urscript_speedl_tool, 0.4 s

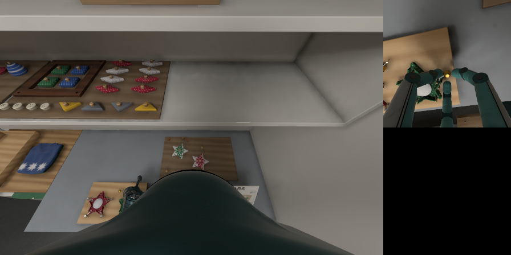R -310 875 82, -1 100 0, 75 0 -66, 22, tips 0 -20 152, 17 10 152, -16 9 152. Base. Camera 922, 0 83 56, 100 0 0

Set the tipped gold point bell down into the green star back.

speedl(in_tool([0.052, -0.037, -0.211, -0.01, 0.02, 0.51]), a=5)
rq_move(214)
set_thumb([0.000, 0.000, 0.000])
set_index([0.003, 0.001, 0.000])
set_middle([0.000, 0.003, 0.000])
set_base([0.000, 0.000, 0.000])
